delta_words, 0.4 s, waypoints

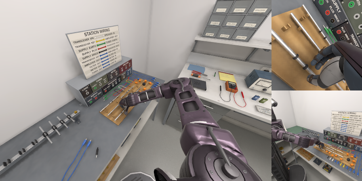R -83 574 433, 12 98 18, -83 0 56, 19, tips 12 24 105, 20 55 106, 6 55 106, -8 34 55, -18 34 49. Base. Head -28 42. Camera 1458, 0 67 74, 100 0 0

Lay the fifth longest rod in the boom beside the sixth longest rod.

R down 9 tipaway 0 close 16t500508500i500489500m500491500r500500500l501499501 B500500500 E501500
